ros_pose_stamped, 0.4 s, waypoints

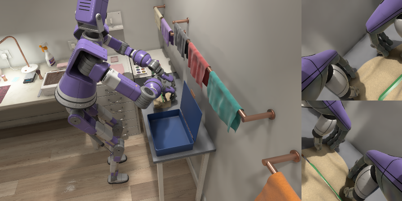R 487 19 745, 0 0 -100, 96 26 0, 24, tips 15 28 124, 21 66 125, 4 66 126, -13 67 122. L 513 138 744, -1 -1 -100, -97 25 1, 23, tips 15 -28 125, 21 -66 125, 4 -66 125, -13 -67 122. Base. Camera 232 -1137 1757, 8 75 -65, 99 -16 -6
right_pose: {position: {x: 0.4870, y: 0.0189, z: 0.7447}, orientation: {x: -0.607, y: -0.795, z: 0.001, w: 0.001}}
right_gripper: {position: 0.0237}
right_thumb: {thumb_x: 0.0154, thumb_y: 0.0276, thumb_z: 0.1239}
right_index: {index_x: 0.0212, index_y: 0.0661, index_z: 0.1251}
right_middle: {middle_x: 0.0039, middle_y: 0.0665, middle_z: 0.1256}
right_ring: {ring_x: -0.0128, ring_y: 0.0673, ring_z: 0.1220}
left_pose: {position: {x: 0.5130, y: 0.1382, z: 0.7437}, orientation: {x: 0.610, y: -0.792, z: 0.000, w: 0.005}}
left_gripper: {position: 0.0232}
left_thumb: {thumb_x: 0.0148, thumb_y: -0.0277, thumb_z: 0.1248}
left_index: {index_x: 0.0212, index_y: -0.0659, index_z: 0.1253}
left_middle: {middle_x: 0.0037, middle_y: -0.0659, middle_z: 0.1254}
left_ring: {ring_x: -0.0125, ring_y: -0.0670, ring_z: 0.1215}
base: {forward: 0.0000, left: 0.0000, turn_left: 0.000}

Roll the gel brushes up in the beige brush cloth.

right_pose: {position: {x: 0.4868, y: 0.0188, z: 0.7340}, orientation: {x: -0.607, y: -0.794, z: 0.001, w: 0.001}}
right_gripper: {position: 0.0242}
right_index: {index_x: 0.0212, index_y: 0.0662, index_z: 0.1250}
right_middle: {middle_x: 0.0039, middle_y: 0.0658, middle_z: 0.1252}
left_pose: {position: {x: 0.5139, y: 0.1375, z: 0.7331}, orientation: {x: 0.611, y: -0.792, z: 0.000, w: 0.005}}
left_gripper: {position: 0.0233}
left_thumb: {thumb_x: 0.0149, thumb_y: -0.0275, thumb_z: 0.1248}
left_index: {index_x: 0.0212, index_y: -0.0660, index_z: 0.1253}
left_ring: {ring_x: -0.0125, ring_y: -0.0672, ring_z: 0.1215}
base: {forward: 0.0000, left: -0.0001, turn_left: 0.000}
